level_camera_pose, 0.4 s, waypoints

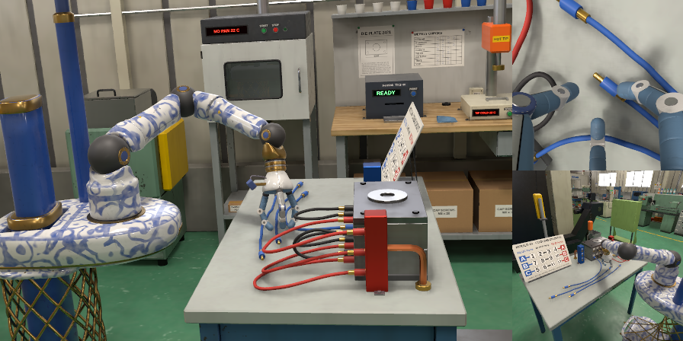R 29 632 1782, 3 93 -36, -10 36 93, 48, tips 0 -32 146, 28 16 147, -28 16 147. Base. Camera 1525, -2 26 97, 100 6 0
R507658695503593464490536593048t500500500i500500500m500500500 B500500500

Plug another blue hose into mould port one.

R508657695502598481489519598048m499500500
